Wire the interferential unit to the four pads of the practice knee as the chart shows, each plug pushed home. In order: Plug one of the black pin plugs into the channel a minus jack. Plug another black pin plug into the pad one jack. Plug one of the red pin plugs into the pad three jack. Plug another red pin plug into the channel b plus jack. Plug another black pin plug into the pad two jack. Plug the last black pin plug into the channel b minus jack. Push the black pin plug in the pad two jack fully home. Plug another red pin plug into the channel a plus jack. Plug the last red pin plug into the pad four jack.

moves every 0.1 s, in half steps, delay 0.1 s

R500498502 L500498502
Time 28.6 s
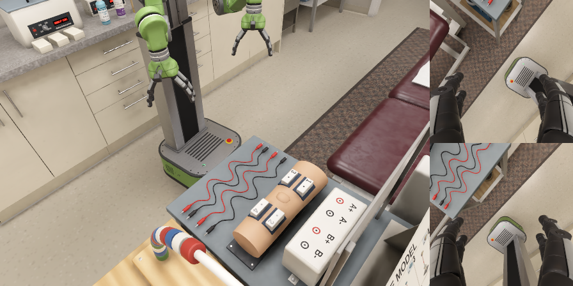C545 R450649451506600494400506501126t518426647i518574647m482574647r482426647e434620524 L525649525496599485401499515126t518574647i518426647m482426647r482574647e500624597

B501498500
B504492499
B509483497
B513474496
B517466495
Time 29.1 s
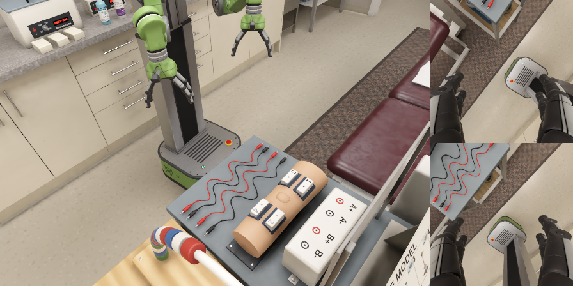C545 R448648448506600493400506501126t518426647i518574647m482574647r482426647e433619520 L524649521496599484401499515126t518574647i518426647m482426647r482574647e499624593

L496502491 B521458494
B524452493
B527447492
B529443491
B530439491
